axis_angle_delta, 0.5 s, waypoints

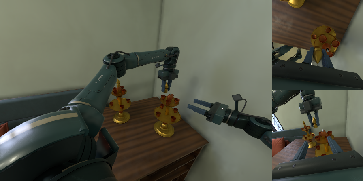R 564 160 343, 3 100 -7, 100 -3 0, 65. L 562 326 366, -1 -1 -100, 95 -33 -1, 28. Base. Head 49 27. Camera 90 69 619, 59 67 -46, 75 -66 0

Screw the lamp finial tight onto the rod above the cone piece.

right position: 0.0 0.0 0.0
left position: 4.0 -2.1 0.6; rotation: 0.05 0.02 1.00 4.2; gripper: 0.0
base: 0.0 0.0 0.0
